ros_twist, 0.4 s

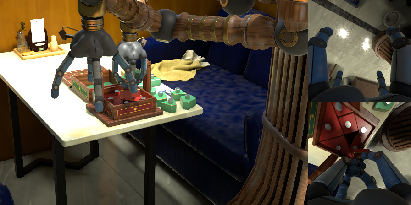R 464 -361 161, 0 1 -100, -8 100 1, 0, tips 0 13 158, 19 0 179, 0 -25 113, -18 0 178. L 652 184 359, 0 0 -100, 0 -100 0, 195, tips 0 110 179, 110 0 179, 0 -110 179, -110 0 179. Base. Camera 773 1526 895, -20 -90 -39, -98 20 2

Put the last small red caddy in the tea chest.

right_twist: {linear: {x: 0.000, y: -0.135, z: -0.034}, angular: {x: 0.00, y: 0.00, z: 0.54}}
right_gripper: {position: 0.000}
right_thumb: {thumb_x: 0.000, thumb_y: 0.000, thumb_z: 0.000}
right_index: {index_x: 0.000, index_y: 0.000, index_z: 0.000}
right_middle: {middle_x: 0.000, middle_y: 0.000, middle_z: 0.000}
right_ring: {ring_x: 0.000, ring_y: 0.000, ring_z: 0.000}
left_twist: {linear: {x: 0.000, y: 0.000, z: 0.000}, angular: {x: 0.00, y: 0.00, z: 0.00}}
left_gripper: {position: 0.195}
left_thumb: {thumb_x: 0.000, thumb_y: 0.000, thumb_z: 0.000}
left_index: {index_x: 0.000, index_y: 0.000, index_z: 0.000}
left_middle: {middle_x: 0.000, middle_y: 0.000, middle_z: 0.000}
left_ring: {ring_x: 0.000, ring_y: 0.000, ring_z: 0.000}
cmd_vel: {linear: {x: 0.000, y: 0.000}, angular: {z: 0.000}}
